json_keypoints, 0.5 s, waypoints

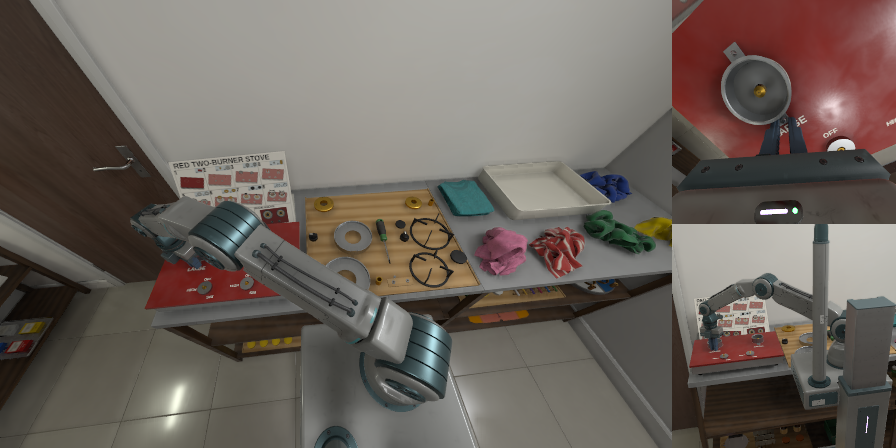R 410 583 91, -1 1 -100, -46 -89 0, 12. Base. Camera -1 144 758, 63 -6 -78, -9 -100 0
{"arm": {"points": [410.2, 582.6, 211.0, 416.9, 597.4, 91.1, 402.4, 569.2, 91.0]}, "base": [0.0, 0.0, 0.000]}

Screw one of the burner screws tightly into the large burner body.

{"arm": {"points": [412.5, 576.3, 210.9, 402.3, 590.1, 91.1, 419.9, 563.8, 90.7]}}
